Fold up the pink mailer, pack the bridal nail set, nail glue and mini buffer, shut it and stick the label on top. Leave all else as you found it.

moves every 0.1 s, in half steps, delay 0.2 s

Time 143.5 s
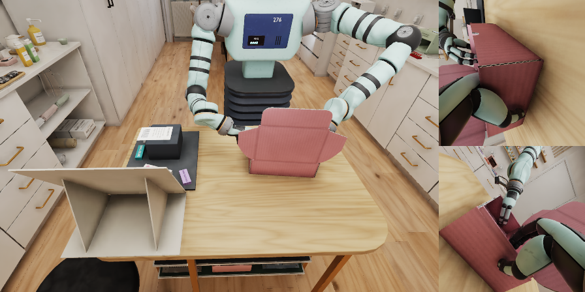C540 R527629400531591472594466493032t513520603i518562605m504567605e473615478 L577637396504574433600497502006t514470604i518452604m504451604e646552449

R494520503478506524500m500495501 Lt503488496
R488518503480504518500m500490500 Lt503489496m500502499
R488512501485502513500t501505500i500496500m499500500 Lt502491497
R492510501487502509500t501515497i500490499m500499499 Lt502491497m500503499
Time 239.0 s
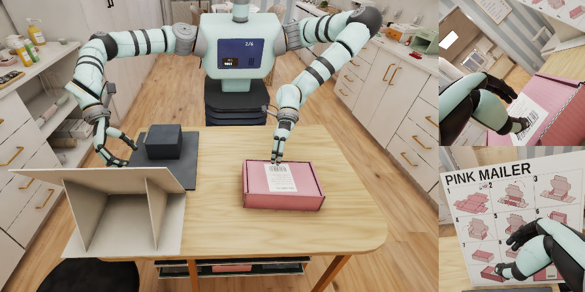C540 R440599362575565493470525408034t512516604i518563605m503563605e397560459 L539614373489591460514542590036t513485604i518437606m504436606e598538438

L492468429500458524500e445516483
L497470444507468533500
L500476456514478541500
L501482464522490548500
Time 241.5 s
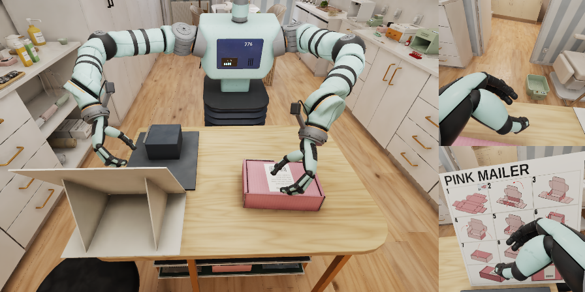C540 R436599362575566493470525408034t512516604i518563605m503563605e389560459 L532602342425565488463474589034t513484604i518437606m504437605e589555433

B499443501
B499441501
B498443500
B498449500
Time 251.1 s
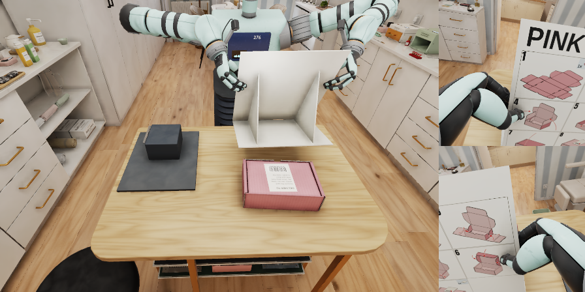C540 R521578417575566493470525408000t512531603i518540604m504542604e426541470 L585578419425565487463475590000t513471603i517462604m504460603e653535506

R536544523e528518475 L536544525
R523546516t507529484i498485491e522520480 L525546516
R511544509 L511544507
R502544502 L502542500
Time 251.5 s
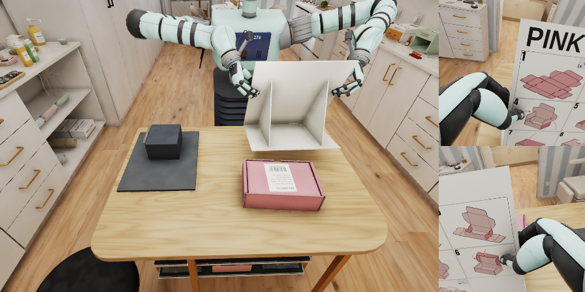C540 R529587421575566494470525408000t512531603i518540604m504542604e432545465 L593587424425565487463475590000t512471603i517462604m504460603e657539513

R498544498 L498544498
R497534490 L497534492
R498522484 L500522484e489496471
R500514482 L500514480e489496471
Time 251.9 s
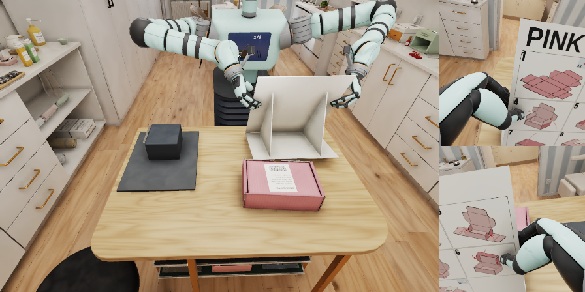C540 R530597421575566494470525408000t513531603i518540604m504542604e433552463 L594598423425565488463475590000t513471603i517462604m504460603e656541509

R500512480 L500510478t506470484i498515491m501513490
R500506484 L499506486
hold
Rt506527486i498483491m501485490 L500498500
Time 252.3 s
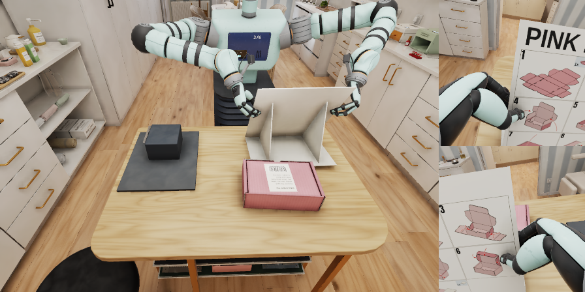C540 R530601416575566494471525408000t513532603i518541604m504542604e434554462 L594601419425565488464475590000t513471603i517461604m504460602e655541504

hold
hold
hold
Rt504519492i499488494m501490494 Lt503480492i499511495m501509494
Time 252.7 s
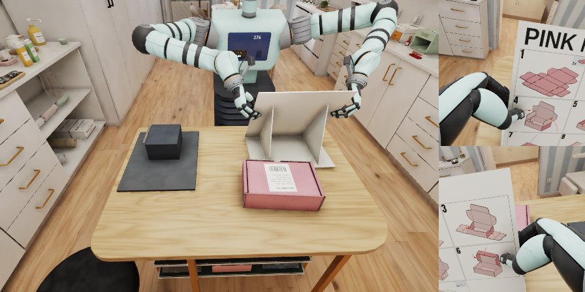C540 R530601415575566494471525408000t513531603i517541604m504541604e434554462 L594602418425565488463475590000t513471603i518461604m504460602e654541504

Rt501505499i500497499m500497499 Lt501495499i500503499m500502499
Rt500499500i500501500m500501500 Lt500501500i500499500m500499500
Rt500499500i500502500m501502500 Lt500501500i501499500m501499500
Rt501499499i500502499m501502499 Lt500501499i500498499m500498499
Rt501498499i500502499m500502499 Lt500502499i500498499m500498499
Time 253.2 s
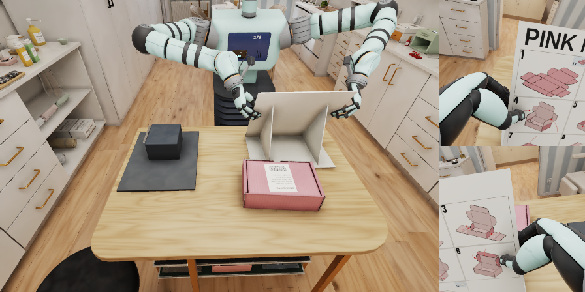C540 R530601415575566494470525408001t513529603i517543605m503543605e434555462 L594602418425565488463475589002t513473604i517459605m504458603e654541504

Rt501493500i500510500m500510500 Lt500506500i501488501m500490501
Rt500489501i500516501m500514501 L498496504t500510501i500482500m500484502
Rt499491501i500513501 Lt500507501i500485501m500486502
R498498502t499496501 Lt500503501i500492500
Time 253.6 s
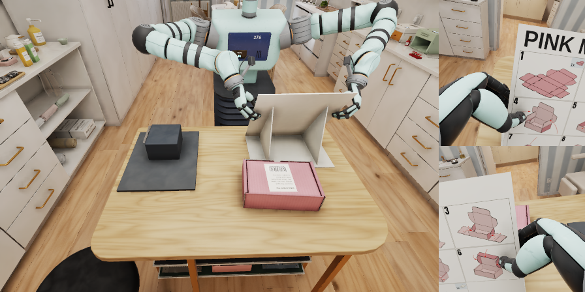C540 R530601415575566494470525408015t513524603i517551604m503551605e434554462 L595602418426566487463475589016t513478603i518449605m504450604e655541504

Lt500499501m500497501
hold
R492496503t500497500i500504500m500504500 L506496503t500503500i500496500m500496500
R470496501 L528496503m500496500
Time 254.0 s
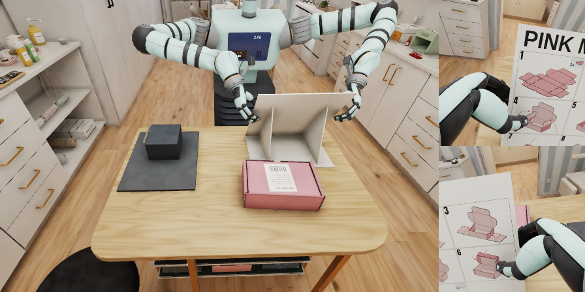C540 R530601415575566494470525408026t513519604i517559605m504558605e434555462 L595602418426566487463475589027t513481605i518442605m504441605e655541504

R448496501t500496500m500504500 L548494506t500503500m500497500
R439490508t500493500i500506500m500507500 L557488513t500507500i500493500m500493500
R432482518e448478543 L562482522
R425472527 L569474535t500505500
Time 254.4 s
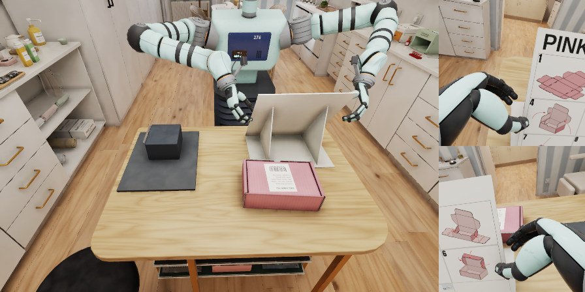C540 R520601416575566493470525408035t512515604i518563605m504563605e426554467 L604601419426566487463475589035t513484605i518437605m503437605e657542510

R431470532 L565470538
R462482523 L536480523
R489494507
hold
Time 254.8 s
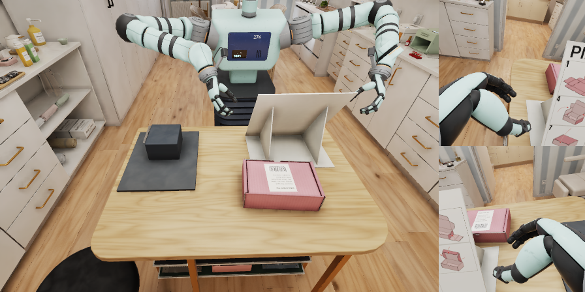C540 R507596421575566493470524408043t512511604i518567605m503568605e416549478 L617596426426565487463475589044t512489605i518432605m503432605e660543521

hold
L498496504
hold
R497494506
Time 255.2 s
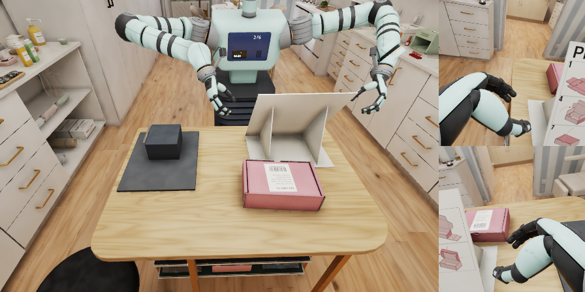C540 R507596420575566494470525408044t512511604i518567605m503568605e416549478 L617597425426566487463475589044t512489605i518432605m503432605e660543521

hold
R498498502
R498498502
hold
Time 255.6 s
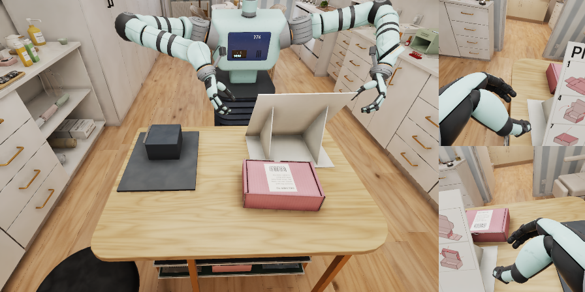C540 R507596421575566493470525408044t512511604i518567605m503568605e415548478 L617596425426566487463475589044t512489605i518432605m503432605e660543521

hold
hold
hold
hold
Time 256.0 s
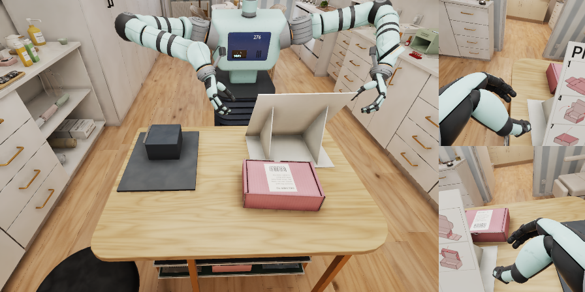C540 R507596421575566494470525408044t512511604i518567605m503568605e415548478 L617596425426566487463475589044t512489605i518432605m503432605e660543521

hold
hold
hold
hold
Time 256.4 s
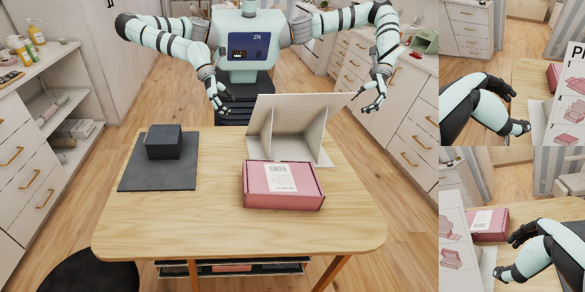C540 R507596421575566494470525408044t512511604i518567605m503568605e415548478 L617597425426566487463475589044t512489605i518432605m503432605e660543521

done
